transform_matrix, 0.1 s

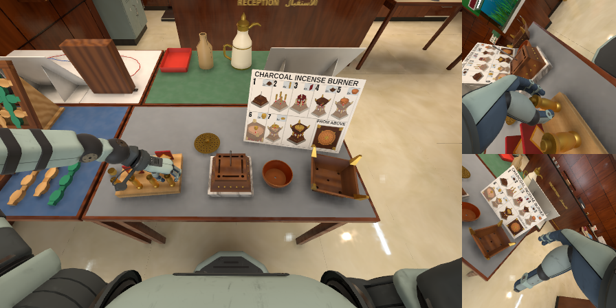R 305 -471 418, 0 0 -100, 100 0 0, 81, tips 13 -11 103, 20 89 104, 5 90 105, -9 34 55. L 416 221 78, 1 0 -100, -17 98 0, 32, tips 13 -18 104, 20 -61 105, 5 -63 105, -8 -34 55. Base. Head 0 55. Camera 125 0 657, 57 0 -82, 0 -100 0
right matrix: 0.000 1.000 -0.002 0.305 1.000 0.000 0.001 -0.471 0.001 -0.002 -1.000 0.418; gripper: 0.081; thumb: 0.013 -0.011 0.103; index: 0.020 0.089 0.104; middle: 0.005 0.090 0.105; ring: -0.009 0.034 0.055
left matrix: -0.985 -0.174 0.007 0.416 -0.174 0.985 0.002 0.221 -0.007 0.001 -1.000 0.078; gripper: 0.032; thumb: 0.013 -0.018 0.104; index: 0.020 -0.061 0.105; middle: 0.005 -0.063 0.105; ring: -0.008 -0.034 0.055
base: 0.000 0.000 0.000
head: 0.002 0.966

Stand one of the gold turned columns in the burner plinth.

right thumb: 0.013 -0.010 0.103
left matrix: -0.985 -0.173 0.006 0.416 -0.173 0.985 0.002 0.221 -0.006 0.001 -1.000 0.075; gripper: 0.024; thumb: 0.013 -0.021 0.104; index: 0.020 -0.059 0.105; middle: 0.005 -0.059 0.105; ring: -0.009 -0.034 0.055
head: 0.000 0.965
